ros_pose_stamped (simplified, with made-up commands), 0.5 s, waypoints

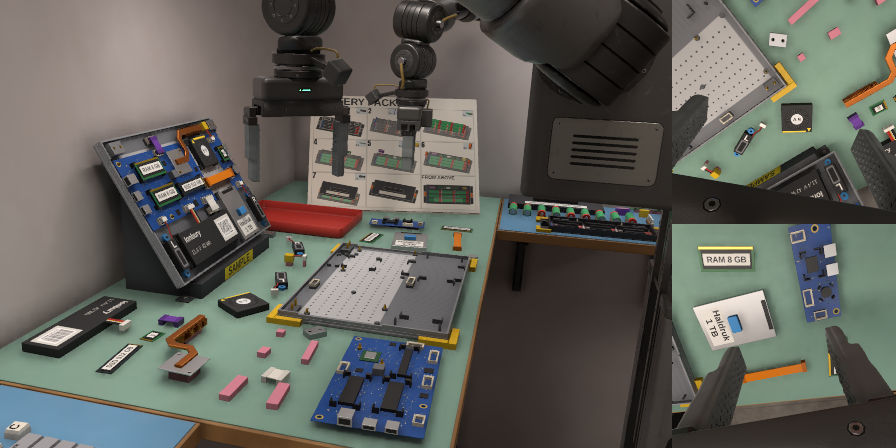R 391 -371 977, 0 0 -100, 15 -99 0, 62. L 424 174 1053, 0 0 -100, 73 69 0, 110. Base. Camera 95 987 1222, 30 -91 -27, -95 -32 3
right_pose: {position: {x: 0.3912, y: -0.3708, z: 0.9769}, orientation: {x: 0.997, y: 0.075, z: -0.002, w: 0.001}}
right_gripper: {position: 0.0619}
left_pose: {position: {x: 0.4236, y: 0.1735, z: 1.0529}, orientation: {x: -0.397, y: -0.918, z: -0.001, w: 0.000}}
left_gripper: {position: 0.1100}
base: {forward: 0.0000, left: 0.0000, turn_left: 0.000}

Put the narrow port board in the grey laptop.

right_pose: {position: {x: 0.4219, y: -0.4163, z: 0.8722}, orientation: {x: 0.997, y: 0.075, z: -0.002, w: 0.001}}
right_gripper: {position: 0.0530}
left_pose: {position: {x: 0.4236, y: 0.1732, z: 1.0528}, orientation: {x: -0.397, y: -0.918, z: -0.001, w: 0.000}}
